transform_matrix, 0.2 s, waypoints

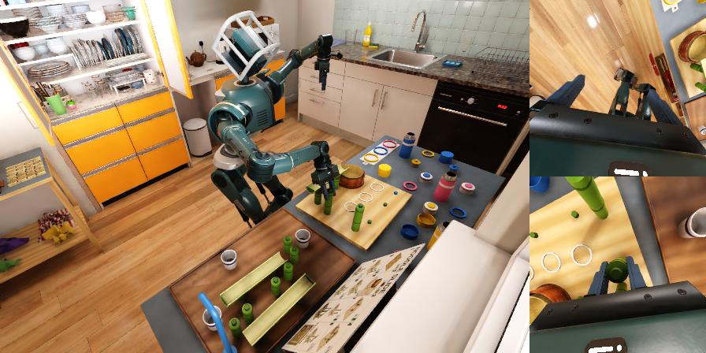R 485 -211 129, 32 -19 -93, -53 -85 -1, 30. L 302 359 388, 1 0 -100, 34 -94 1, 110. Base. Camera 596 -1062 896, -34 71 -62, 92 39 -6
right matrix: 0.784 -0.532 0.321 0.485 -0.496 -0.847 -0.192 -0.211 0.374 -0.009 -0.927 0.129; gripper: 0.030
left matrix: 0.940 0.341 0.006 0.302 0.341 -0.940 -0.004 0.359 0.004 0.006 -1.000 0.388; gripper: 0.110
base: 0.000 0.000 0.000

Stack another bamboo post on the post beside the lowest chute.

right matrix: 0.784 -0.531 0.321 0.485 -0.496 -0.847 -0.190 -0.211 0.373 -0.010 -0.928 0.128; gripper: 0.042
